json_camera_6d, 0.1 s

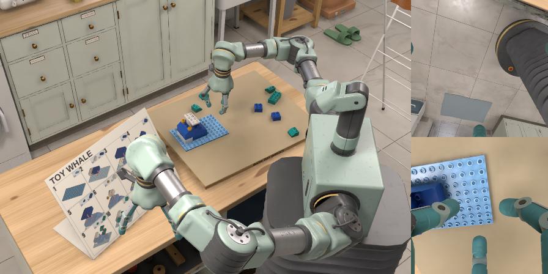R 48 -120 1959, -8 72 69, 99 15 -4, 49, tips 0 -33 146, 28 16 147, -28 17 147. L -134 210 1314, -1 73 68, 10 -68 73, 142, tips 0 82 147, 71 -41 147, -71 -41 147. Base. Camera 2253, 1 -73 -68
{"right": {"position": [0.048, -0.120, 1.959], "rotation": [0.133, -0.678, 0.723, 0.988, 0.151, -0.041], "gripper": 0.049, "thumb": [0.000, -0.033, 0.146], "index": [0.028, 0.016, 0.147], "middle": [-0.028, 0.017, 0.147]}, "left": {"position": [-0.134, 0.210, 1.314], "rotation": [-0.995, -0.073, 0.069, 0.101, -0.680, 0.726], "gripper": 0.142, "thumb": [0.000, 0.082, 0.147], "index": [0.071, -0.041, 0.147], "middle": [-0.071, -0.041, 0.147]}, "base": [0.000, 0.000, 0.000]}

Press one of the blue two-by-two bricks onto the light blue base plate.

{"right": {"position": [0.106, -0.128, 1.998], "rotation": [0.064, -0.681, 0.729, 0.997, 0.078, -0.015], "gripper": 0.050, "thumb": [0.000, -0.033, 0.146], "index": [0.029, 0.017, 0.147], "middle": [-0.028, 0.017, 0.147]}, "left": {"position": [-0.134, 0.210, 1.314], "rotation": [-0.995, -0.073, 0.070, 0.101, -0.680, 0.726], "gripper": 0.142, "thumb": [0.000, 0.082, 0.147], "index": [0.071, -0.041, 0.147], "middle": [-0.071, -0.041, 0.147]}, "base": [0.000, 0.000, 0.000]}
